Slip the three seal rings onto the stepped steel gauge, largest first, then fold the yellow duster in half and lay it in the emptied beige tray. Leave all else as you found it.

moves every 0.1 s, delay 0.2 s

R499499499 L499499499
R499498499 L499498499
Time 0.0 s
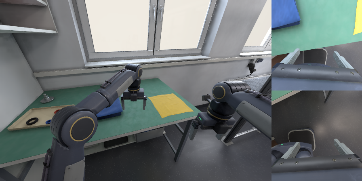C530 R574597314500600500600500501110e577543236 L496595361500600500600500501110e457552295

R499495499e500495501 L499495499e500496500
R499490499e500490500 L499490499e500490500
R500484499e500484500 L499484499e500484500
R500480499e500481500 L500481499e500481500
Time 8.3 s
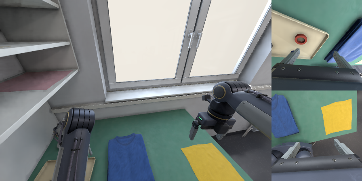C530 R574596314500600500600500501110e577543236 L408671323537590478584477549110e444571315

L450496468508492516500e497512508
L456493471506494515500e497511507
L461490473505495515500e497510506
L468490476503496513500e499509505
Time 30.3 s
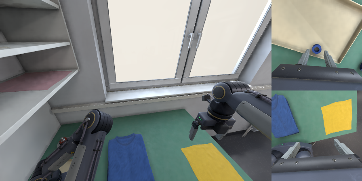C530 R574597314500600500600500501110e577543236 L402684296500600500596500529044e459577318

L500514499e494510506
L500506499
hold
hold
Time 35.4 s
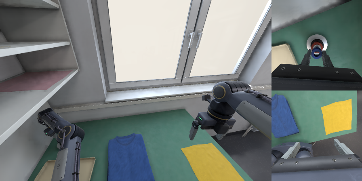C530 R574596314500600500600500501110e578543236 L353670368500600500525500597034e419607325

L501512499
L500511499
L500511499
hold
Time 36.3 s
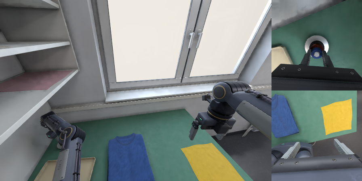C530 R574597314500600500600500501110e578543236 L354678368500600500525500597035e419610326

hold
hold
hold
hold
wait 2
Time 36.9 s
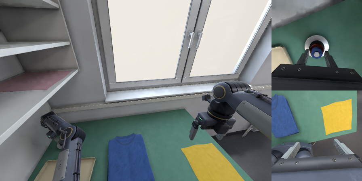C530 R574596314500600500600500501110e578543236 L354678368500600500525500597050e419610326

R499505505500496500460 L501490499
R498512512500491500460 L505481499500499500486
R496519519500486500460 L518473500500498500500
R495523524500483500460 L532472501500497500500e534481507
R495524526500481500460 L545480502500495500500e548484508
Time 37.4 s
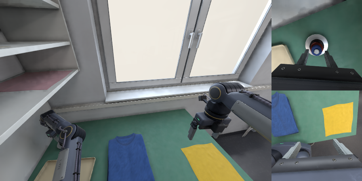C530 R573602320500600500599500515083e578542241 L358670368500600500523500597036e423606326

R495525527501481500460 L553491502500494500500e554488507
R494525526501481500500 L557499502499494500500e555491504
R494524525501482500500 L556501502499493500500e552494501
R494524526500481500500 L556501502499493500500e550495498
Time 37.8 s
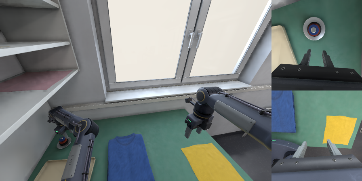C530 R571611330500600499592500538050e578542253 L377667369500600501516499599036e443600329

R494525527500481500500 L557500502500493500500e550496495
R494524526501481500500 L556500502500494500500e547499493
R494524526501481500500 L556501502500494500500e545499490
R493524526501481500500 L557501501500494499500e543500488
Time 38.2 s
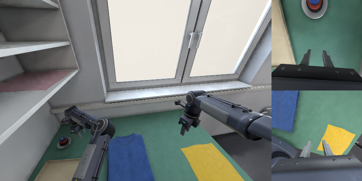C530 R568623343500600499577500564036e577544266 L402667370499600500506500600036e464598327

R493525527500481500500 L556501502499494499500e541500486
R494524526501482500500 L555501502499494500500e538503486
R494524526501482500500 L555501502500493500500e537503484
R494524525501482500500 L555500502500493500500e535503482
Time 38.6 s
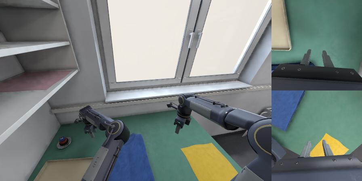C530 R565634354500600500557500582036e577548279 L426668371499600500497500600036e482598321

R493524526500481500500 L556500502500494499500e532503482
R493525527500481500500 L557501502500494499500e531505481
R493525527501481500500 L556501502500493499500e528506481
R493525526501481500500 L556501502500493500500e526507481
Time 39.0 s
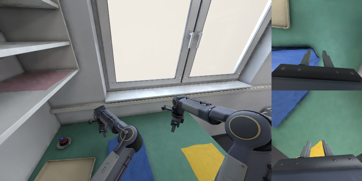C530 R563643364500600499536501593036e576555292 L446669372500600500488500599036e496600313

R493524526501481500500 L556501502500494500500e523506482
R493523526501481500500 L554501502500494500500e520506483
R493524526500481500500 L554501502500494499500e517507485
R493525527500481500500 L556500502500494499500e516508485
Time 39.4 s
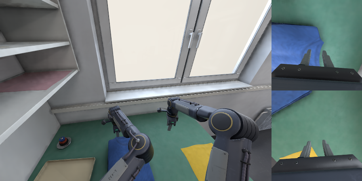C530 R560653375500600500509500600036e575564304 L469669373499600500479500598036e506602305

R493524526501482500500 L554500502500494500500e513506487
R493524526501481500500 L554501501500494500500e511507489
R493523525501482500500 L549500501500494499500e508507492
R494519521501485500500 L537500501500495499500
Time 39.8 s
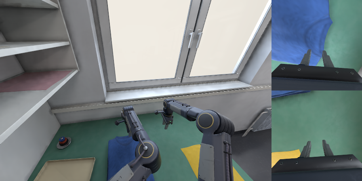C530 R558665388500600499479501598036e573576315 L495670374499600500469500595036e512605299

R495513515501489500500 L524500501
R497507507 L512500500
R498501502 L503499499
hold
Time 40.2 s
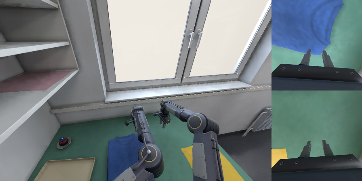C530 R556670393500600500466500594036e571585320 L504670375500600499466500594036e514606297

R499499499
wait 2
R499498498 L498499499
R498498498 L497500499
hold
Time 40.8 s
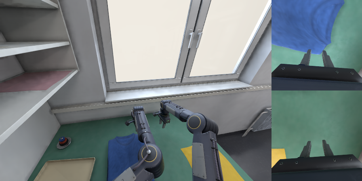C530 R556670393500600500466500594036e571585320 L504670375500600500466500594036e514606297

hold
hold
hold
B497495498
B492487496
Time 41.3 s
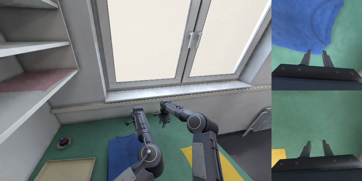C530 R556670393500600500466500594036e571585320 L503670375500600500466500594036e514606297

R501498498500499500500 L501498498 B486477492
B481468489
R501499498500500500500 B475459486
B471452484
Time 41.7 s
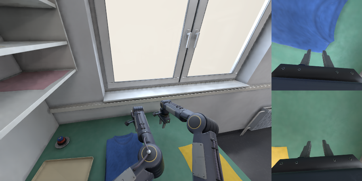C530 R557670393500600500466500594036e572585320 L504670374500600499466501594036e515606296

B468447482
B465442480
B463440479
B463441479
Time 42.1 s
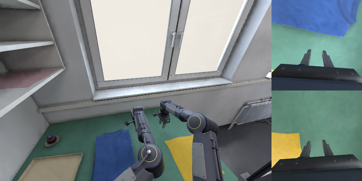C530 R556670393500600500466500594036e575585317 L503670374500600500466501594036e518606295

R498499500 L497500500500499500500 B463440479
B466444480
B469449482
B472455484
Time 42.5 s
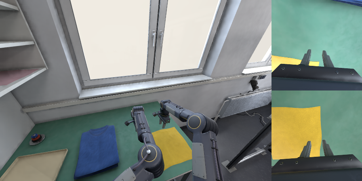C530 R556670393500600500466500594036e574585318 L503670375500600500466500594036e517606296

L498499499 B476462487
B481470489
B487479493
B494489496
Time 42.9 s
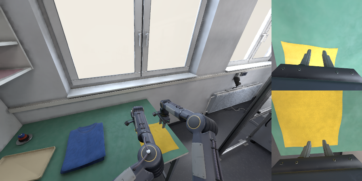C530 R556670393500600500466500594036e571585320 L503670375500600500466500594036e515606297

hold
hold
hold
hold
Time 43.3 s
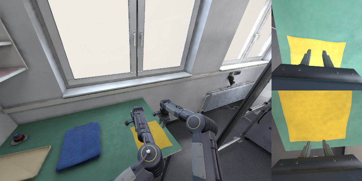C530 R556670393500600500466500594036e570585321 L503670375500600499465500594036e513606297

hold
hold
R499500499 L499500499
R500506499 L499506499
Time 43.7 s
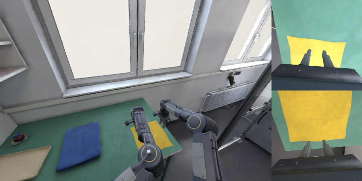C530 R556670393500600500466500594036e571585320 L503670375500600500466500594036e514606297

R501515499 L500515498
R501528499 L500528498500501500500
R501536499 L500537498e502522502
R501538499 L500538498
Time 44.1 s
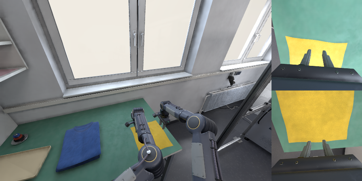C530 R557676393500600500466500594036e571588322 L503676375500600500466500594036e514609297

R501532499501501500500 L500532498
R500523499 L500523499
R499513499 L499514499
R499505499 L499505499
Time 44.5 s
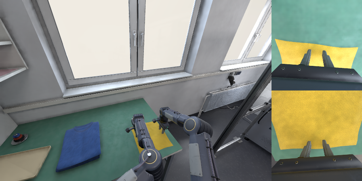C530 R557690393500600500467500594036e571595324 L504690374500600499466501594036e515616298

hold
L499501499
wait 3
R499501499500500500493 L499502499500500500493
hold
hold
R499501499500500500504 L499502499500500499504
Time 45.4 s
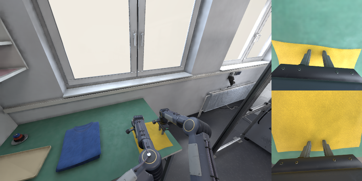C530 R557691394500600500467500594036e571596325 L504691375500600500466500594036e515617298

R499501499500500500493
L499502499500500500493
hold
R499501499500500500504
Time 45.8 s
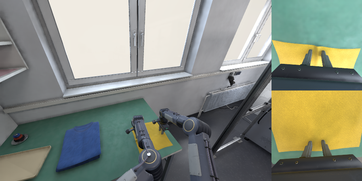C530 R557691394500600500467500594030e571596325 L504691375500600500466500594030e514617299

R499501499500500500493 L499502498500500500504
L499502498500500500493
R499501499500500500493
R499501499500500500504
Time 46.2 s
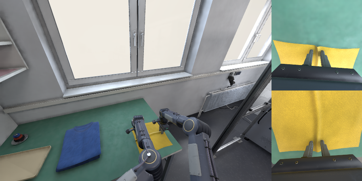C530 R557691394500600500467500594024e571596325 L504691375500600500466500594023e515617298

hold
R499501499500500500493 L499502499500500499493
hold
L499502499500500500496
